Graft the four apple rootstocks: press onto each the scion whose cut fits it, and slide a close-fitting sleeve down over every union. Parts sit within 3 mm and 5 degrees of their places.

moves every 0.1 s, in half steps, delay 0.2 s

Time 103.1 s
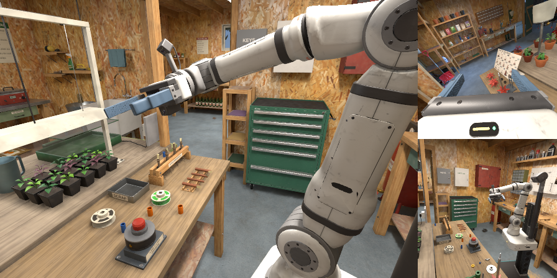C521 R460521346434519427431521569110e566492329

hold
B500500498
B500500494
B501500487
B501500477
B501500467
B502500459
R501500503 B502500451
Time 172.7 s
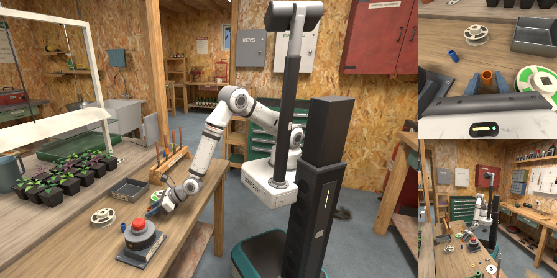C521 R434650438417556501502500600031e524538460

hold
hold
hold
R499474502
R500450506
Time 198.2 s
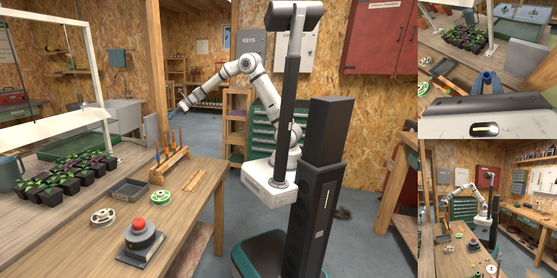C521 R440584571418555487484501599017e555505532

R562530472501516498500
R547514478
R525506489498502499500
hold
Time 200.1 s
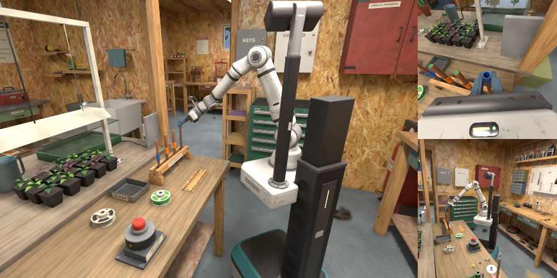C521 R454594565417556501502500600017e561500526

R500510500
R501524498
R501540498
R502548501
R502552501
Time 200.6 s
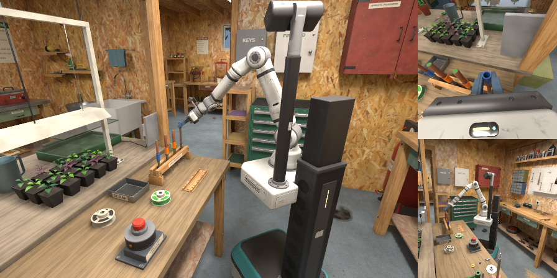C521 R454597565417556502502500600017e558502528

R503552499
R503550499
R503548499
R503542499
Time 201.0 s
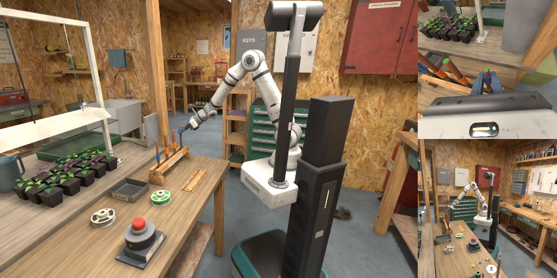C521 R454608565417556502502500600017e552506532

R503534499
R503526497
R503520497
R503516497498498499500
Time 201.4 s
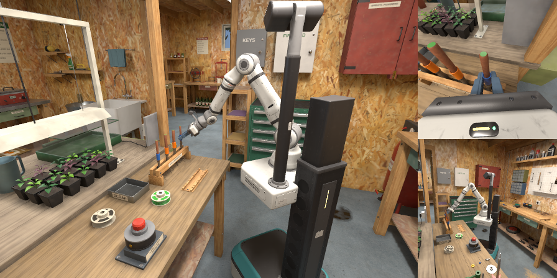C521 R454616565417556502502500600017e548509535

R503512499
R503508499
hold
hold
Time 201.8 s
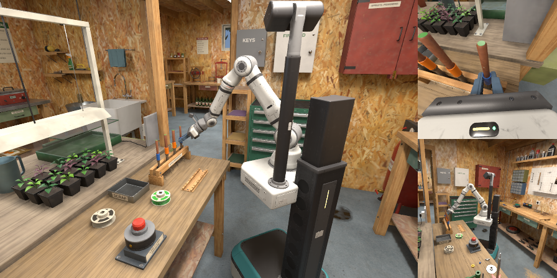C521 R453619565417555501501500600017e546511536

R503504499501500498528
R503502499
hold
hold
hold
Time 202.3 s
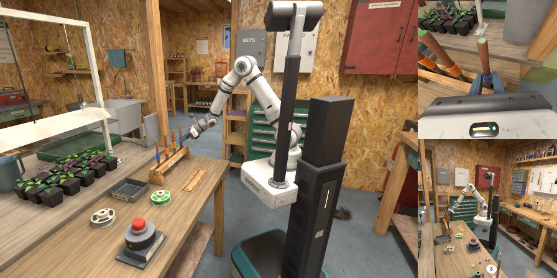C521 R454620565417556501501500600031e546511536

hold
hold
hold
R521498501
R545492498500500500505
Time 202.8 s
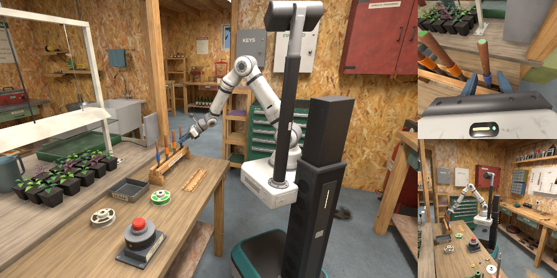C521 R454619565417556501501500600045e546511536

R568478491
R579466484500500500512
R581454479
R573450476498500499503
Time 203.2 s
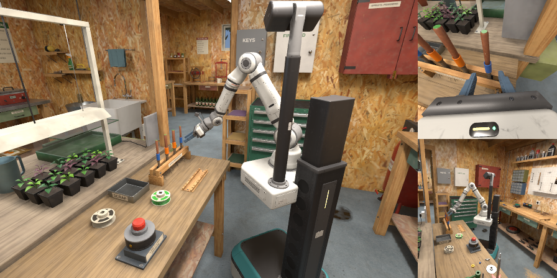C521 R467615564417556501502500600057e555505533

R556458479
R537470485500500500500
R519486494
R507496498
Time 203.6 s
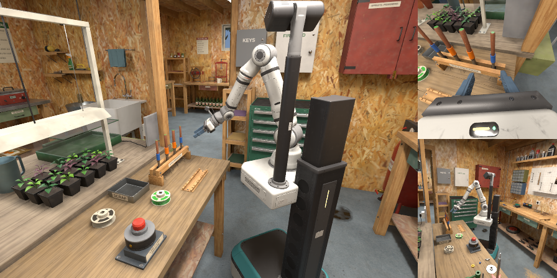C521 R479607559417556501502500600060e568497526

hold
hold
hold
hold
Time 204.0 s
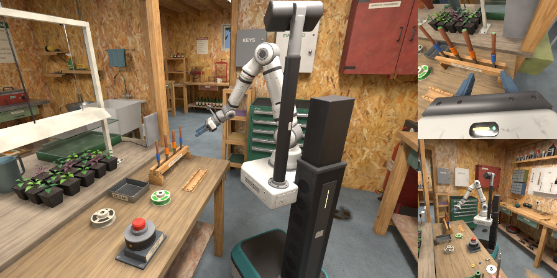C521 R480606559417556501502500600060e569497525

hold
hold
hold
hold
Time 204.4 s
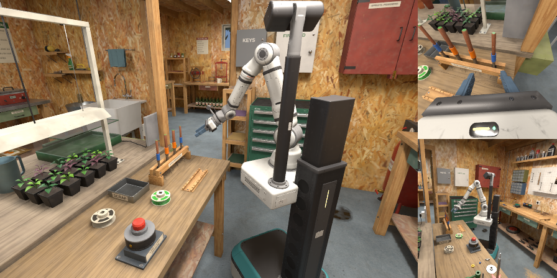C521 R480606559417556501502500600060e569497525

hold
hold
hold
hold
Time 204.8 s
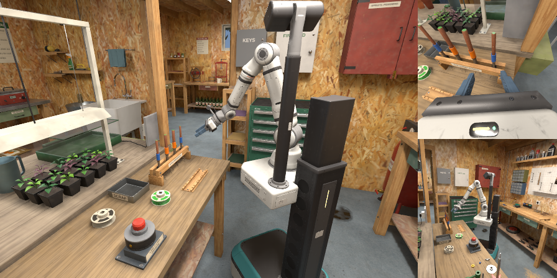C521 R480606559417556501502500600060e569497525

done
